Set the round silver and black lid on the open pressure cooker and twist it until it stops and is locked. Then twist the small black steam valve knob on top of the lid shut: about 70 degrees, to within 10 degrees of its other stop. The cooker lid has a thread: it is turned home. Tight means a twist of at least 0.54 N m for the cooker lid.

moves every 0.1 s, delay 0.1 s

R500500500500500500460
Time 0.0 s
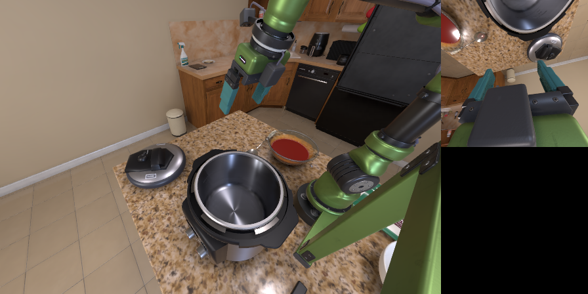C543 R514538336478593528418497443094e602502315

R496501501500504501500
R489501503499510503500
R481502506498517506500
R474504508497523509500
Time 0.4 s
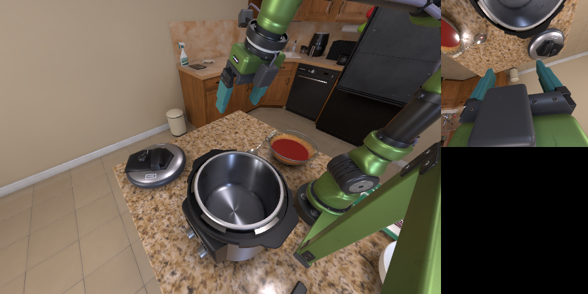C543 R509539338478593530410492457076e598502315

R470506509497527510500
R467507510496529511500
R466508510496530513500
R466509510496530513500
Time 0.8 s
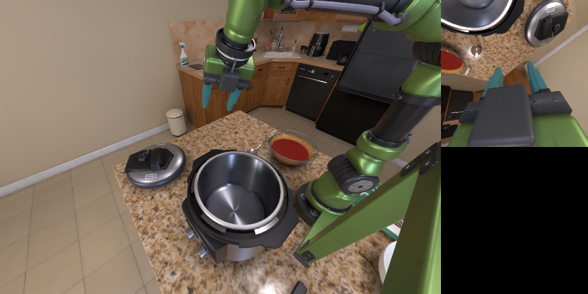C543 R495542342476591535403475499054e585502316

R467511510496529513500
R467513510496529514500
R467513510495529515500
R467514510495529515500
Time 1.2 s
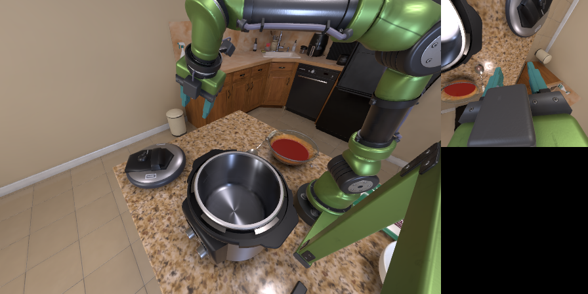C543 R480548346475588539420458542054e572505317

R468516510495528515500
R469518510494528516500
R469519510494528516500
R470520510494527516500
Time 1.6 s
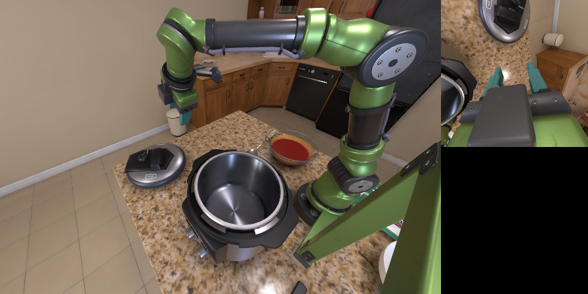C543 R466555351473586543457449574054e559510317

R471521510493527516500
R471522510493527517500
R472524510493527517500
R473525509492526517500
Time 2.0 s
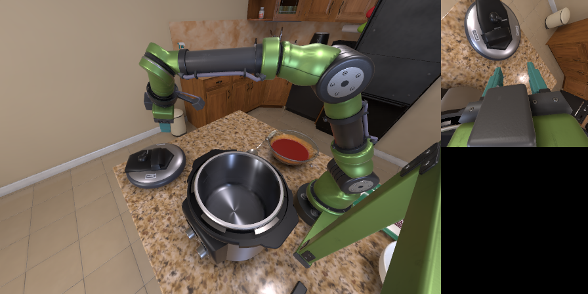C543 R453565355470584546504453588054e547517317

R474526510492526517500
R475527509492526517500
R476528509491526517500
R477529509491525518500
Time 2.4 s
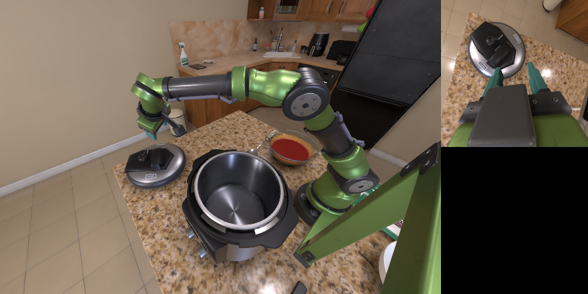C543 R442578359468582548549471582054e537526318

R480528509491524517500
R482527507492522516500
R486522507494518513500
R490515504495512509500
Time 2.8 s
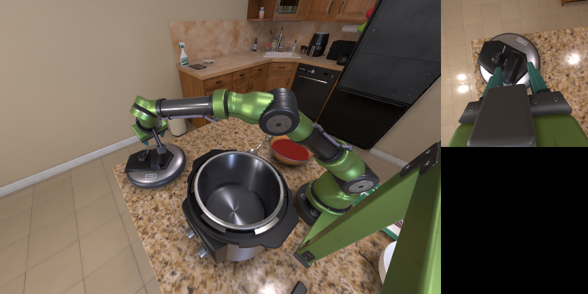C543 R434589363466580549577495563054e530535318

R495508502497507505500
hold
R500501500
hold
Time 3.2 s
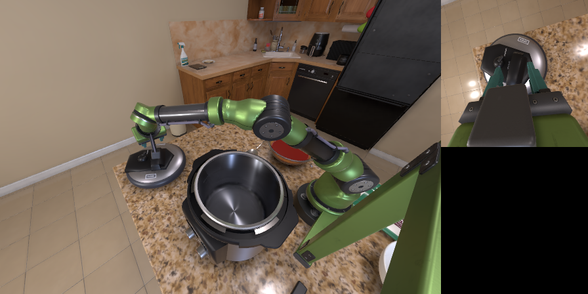C543 R433591363465580549581500558054e528537319

hold
R497508503
R494520509
R492528513
R491530513500501500500
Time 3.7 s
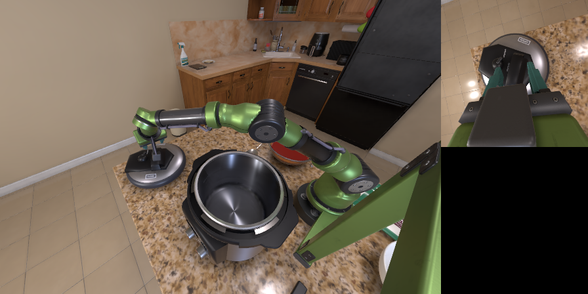C543 R431599367465580549581500558054e525542321

R492526510
R495520508
R496514505
R498509503
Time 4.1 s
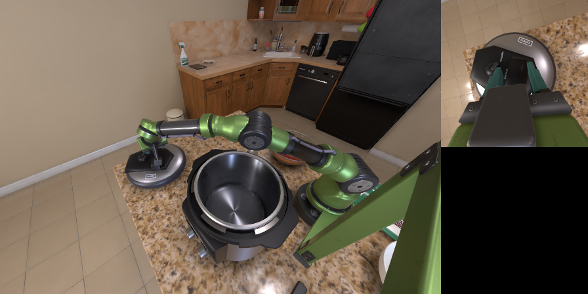C543 R428608370466580549582499558054e522550323

R502505502500501500500
R506501502499504500496
R512500501498508500500
R519500501498511499492
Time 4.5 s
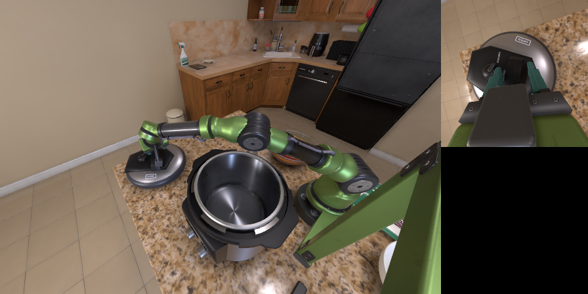C543 R430609371468581550585501553052e522549323

R525502503498514498500
R527502505498515497497
R524502504498513498500
R520502502498512499500
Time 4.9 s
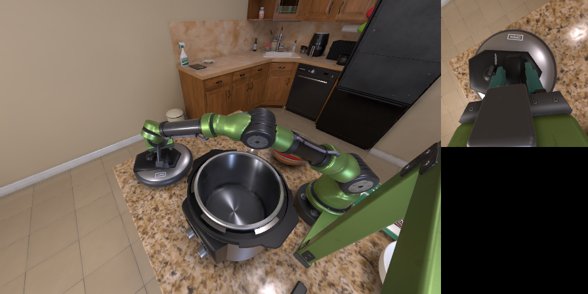C543 R440609372480583553594501534045e524545320

R515502502498509499500
R510501502499505498500
R506500502500503499500
R503500501
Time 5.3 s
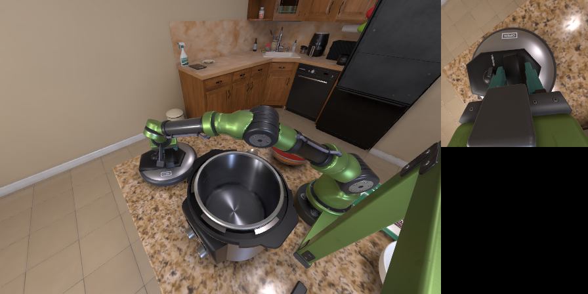C543 R444610372485584553597501526045e525544319

hold
R502500501500500499460
R502500501500500499460
R501500501500501499460
hold
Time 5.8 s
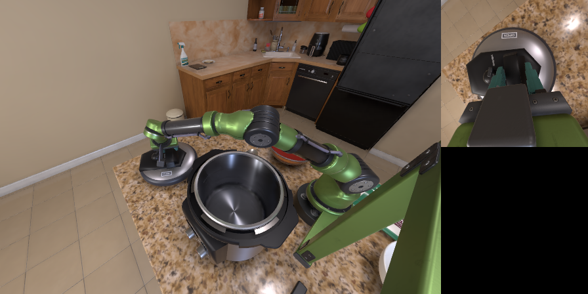C543 R444610372486584553597500526036e524544320

R500500501500500500468
hold
hold
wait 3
R503493500501500498500
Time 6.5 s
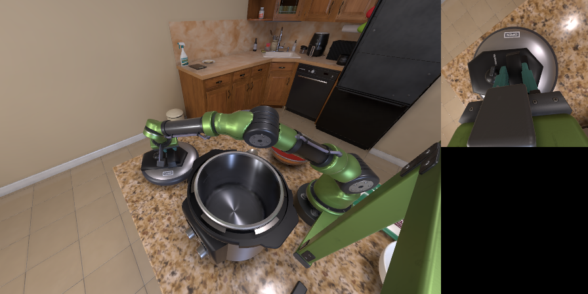C543 R444610372487584553597499526032e524544320

R506485500502498495500
R509472499503496491500
R509463497504494491500
R507456495503490494500
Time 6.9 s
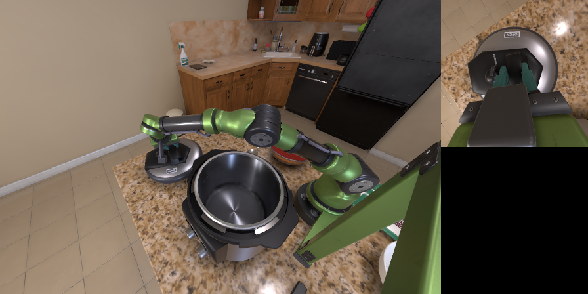C543 R449601372494584555594486531032e526541319

R506455494502487497500
R504456494502485500500
R503457493501483501500
R503457493501482500500
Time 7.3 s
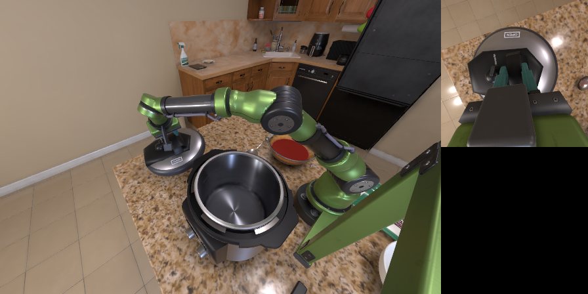C543 R451584369484583554584483552032e535529317

R504458493501482500500
R504459493500482501500
R504458493500482502500
R504459492500482501500
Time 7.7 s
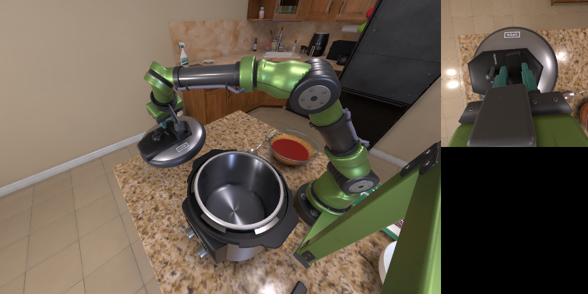C543 R453567366469583547565483574032e546518319

R505460492501483501500
R506462490501483501500
R508465488500482501500
R510470486500482501500
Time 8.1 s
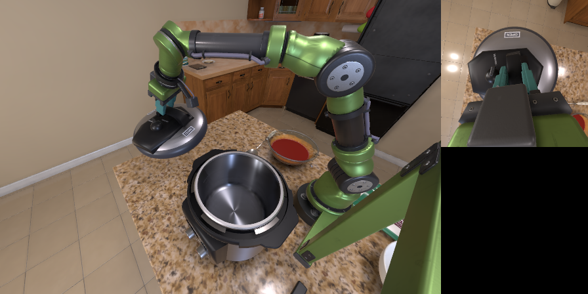C543 R456552362458583536542483589032e555512321

R512473485500483501500
R515478483500483501500
R517481481500482501500
R519485479500482500500
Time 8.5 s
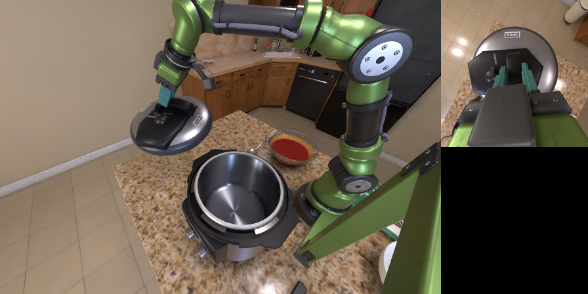C543 R462543354449583523515483597032e566507321

R521488477500482500500
R523492475500482501500
R525495474500483501500
R527497473500483500500
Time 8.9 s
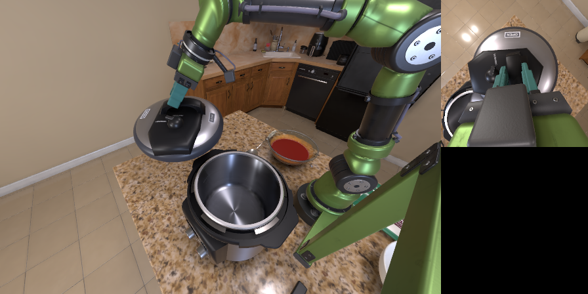C543 R472540344444583508488482598032e579503319

R528497473500482500500
R528498472499482500500
R528498473499483500500
R528498472499483500500
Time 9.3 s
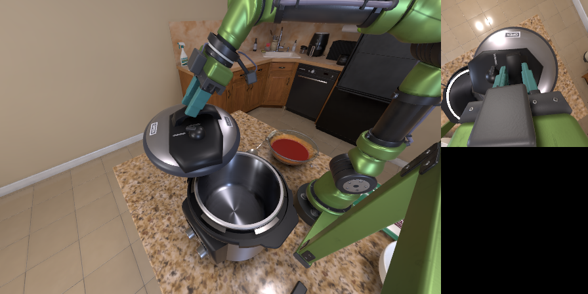C543 R484541331445583492461483590032e591502316

R528498473500482501500
R528499473500482500500
R528499473499483500500
R528500473498483500500
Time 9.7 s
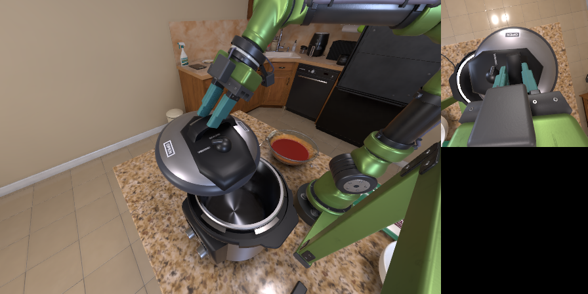C543 R497541319449583477437482576032e601502313

R528501474499485499500e520503501
R526504477498489498500
R523507479497492497500
R518508484497495497500
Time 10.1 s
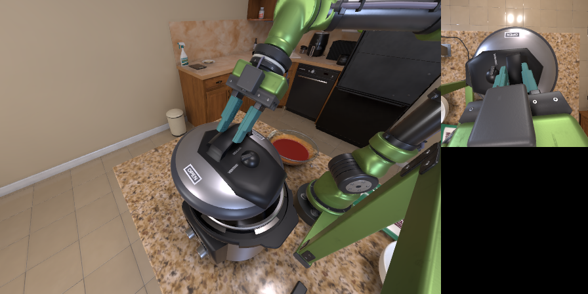C543 R508544309456583466424486563032e609503313

R513506488497497497500
R508502493
R505499496
hold
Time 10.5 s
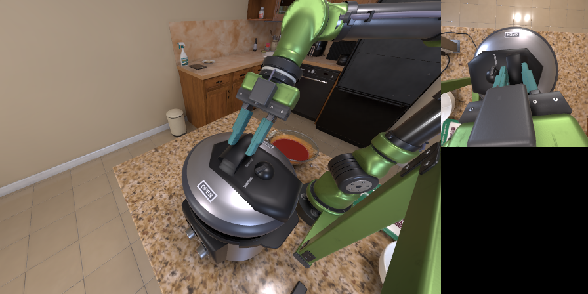C543 R512547305459583463422489561032e612504313

R501498500499500499500
hold
hold
R500501501
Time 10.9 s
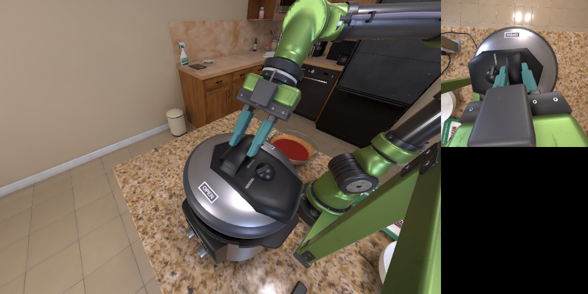C543 R512547305460584463421490561032e612504313

R499504502
R499507502
R500508501
R499508502498500497500
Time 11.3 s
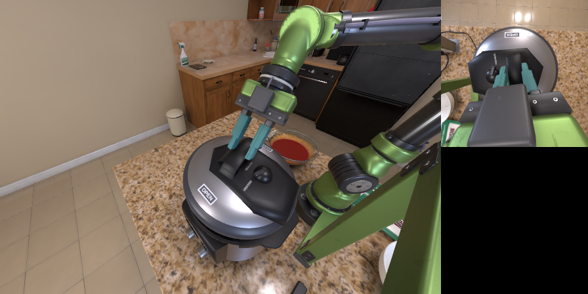C543 R512551305460584463422490561032e611504313

R497507503496500495500
R496507504495500495500
R496505503496500496500
hold
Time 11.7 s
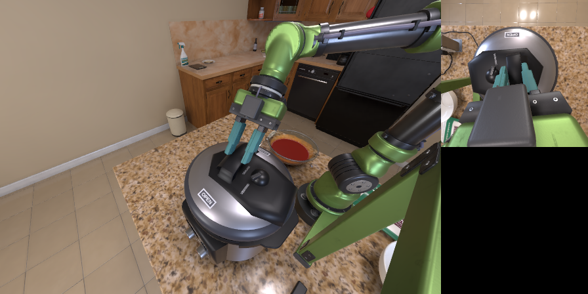C543 R510555306466584458421499561032e605503314

hold
hold
R500497502499507500500
R500498502499513500500
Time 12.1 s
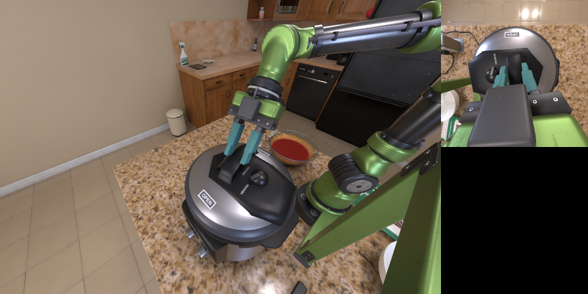C543 R510555307465584459423499564032e606503314

R500498503499515500500
R500498503499516500500
R500498503500516500500
R501498503500516500500
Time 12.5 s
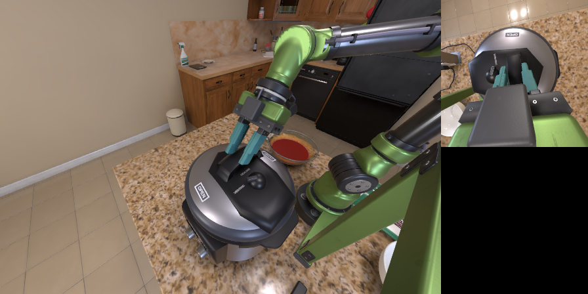C543 R510555307457584468440500580032e612504311

R501498503500518500500
R501498503500519500500
R501498503500518501500
R501498503500516501500
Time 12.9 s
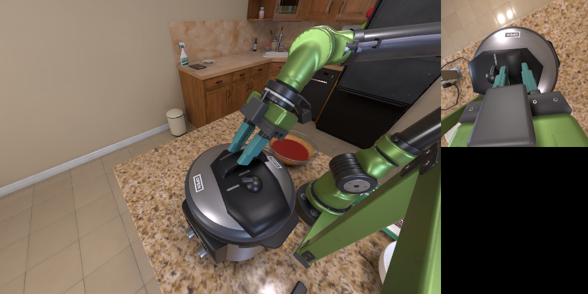C543 R511556308450584479462500592032e616506307

R501498502500512500500
R501498502500509500500
R502498502501506500500
hold
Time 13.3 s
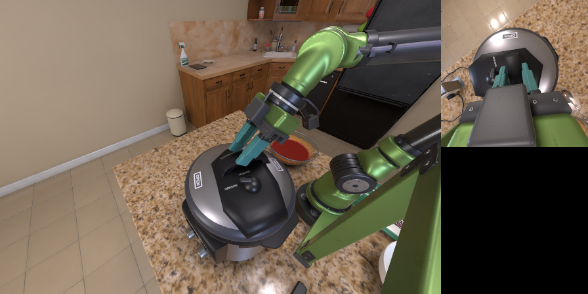C543 R511555308448584484471500596033e618506305

hold
R501501502501503499514
hold
hold
hold
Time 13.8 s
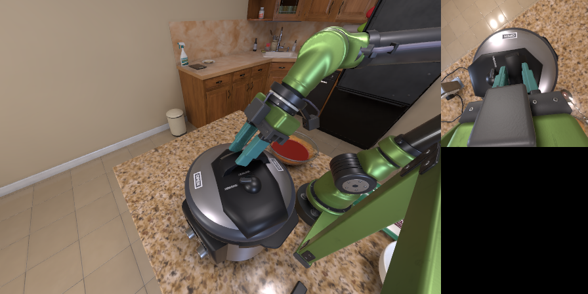C543 R511555308448584485471499596033e618506305

hold
R501501500500502500500
R501500500500501500500
R501494500500499499500
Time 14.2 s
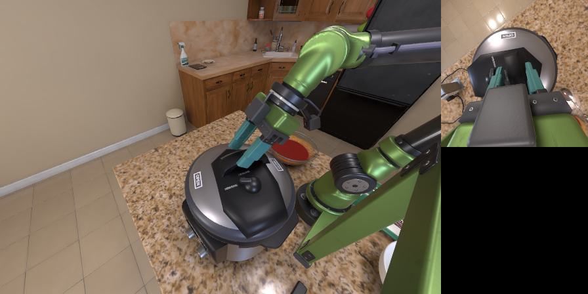C543 R511555308447584486474500596047e618507305

R501488499501497498500
R503488490501495497500
R506492480501494496500
R509497472502493495500
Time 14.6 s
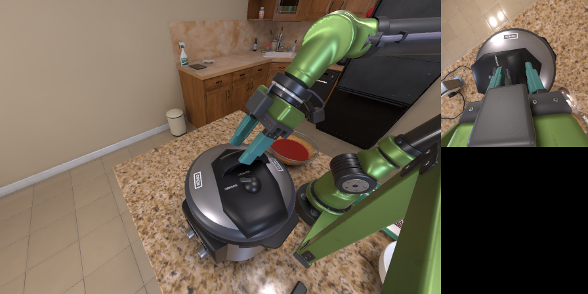C543 R512551305451586484468499595047e617506306

R510502469501493495500
R507508476501493496500
R505514486501494496500
R502518494500496498500
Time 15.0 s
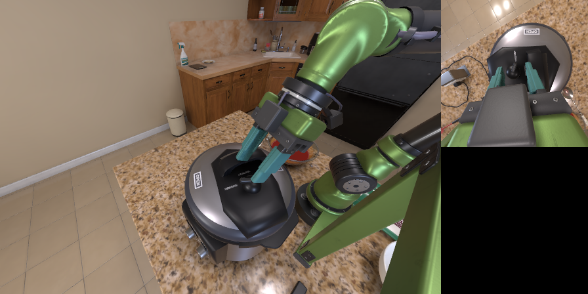C543 R516553294459589482459500591047e617506306

R501519498
R500516500500500500500
R500510500
R500505500
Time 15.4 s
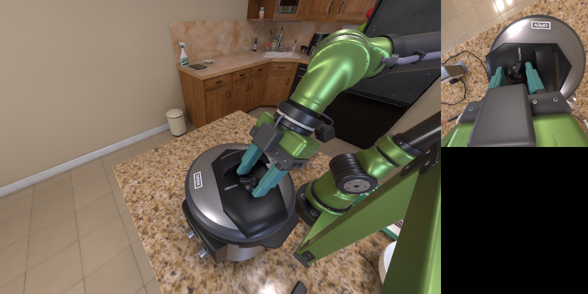C543 R516560293460590481457500590047e616506306

hold
hold
R500500500500500500460
R500500500500500500460
R500500500500500500460
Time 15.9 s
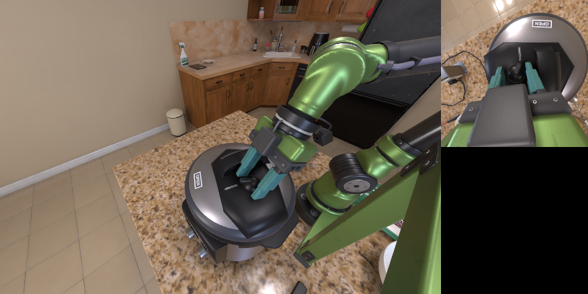C543 R516561293460590481457500590044e616506306

R500500500500500500460
R500500499500500500490
R500500499500500500490
R500500499500500500490
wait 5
R500500500500506500500
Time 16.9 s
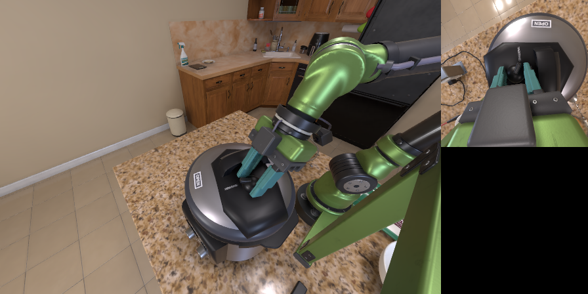C543 R516561293460590481457500590039e616506306

R500500501500513500500
R500500501500517500500
R500500501500518500500
R500500501500519500500
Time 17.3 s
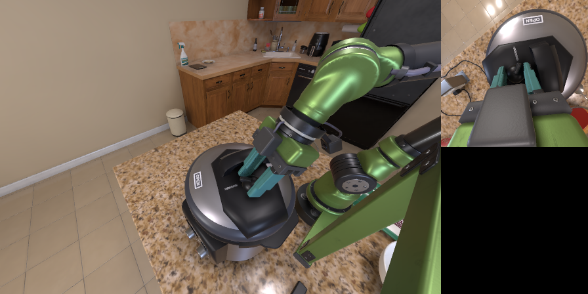C543 R516561294457590491479500598039e618507302

R500500501500519500500
R500500501500519500500
R500500501500519500500
R500500501500519500500
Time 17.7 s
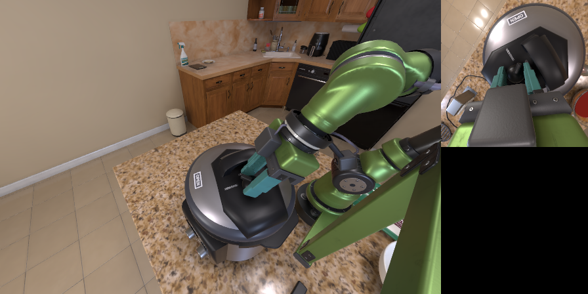C543 R516561295456590504509500600039e619508296

R501500502500518500500
R501500502500518500500
R501500502500519500500
R501500502500519500500
